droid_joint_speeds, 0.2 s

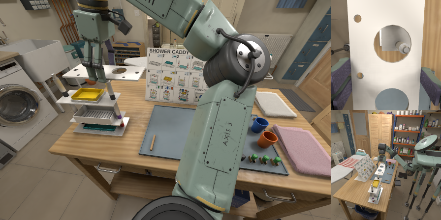R joints 24 121 -60 87 126 -109 -9, 585 247 317, -1 14 -99, 100 2 -1, 87. Torso joints 607. Base. Head 8 42. Camera 239 12 493, 73 10 -68, 14 -99 0

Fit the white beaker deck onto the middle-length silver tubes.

[-0.81, -0.05, -0.26, -0.59, -0.37, -0.10, 0.04, 0.35, -0.001, 0.000, 0.000, 0.00, 0.00, 0.00]
